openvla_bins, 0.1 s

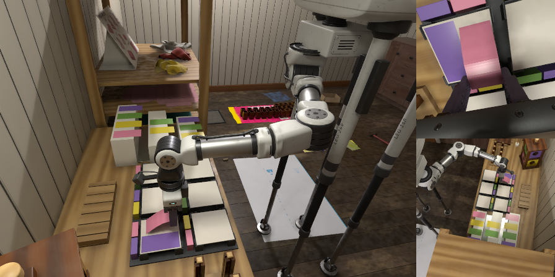R -104 220 719, -4 83 55, -20 -55 81, 50. Base. Camera 659, 4 -83 -55

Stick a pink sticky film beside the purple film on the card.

128 134 131 128 128 128 104 128 128 128
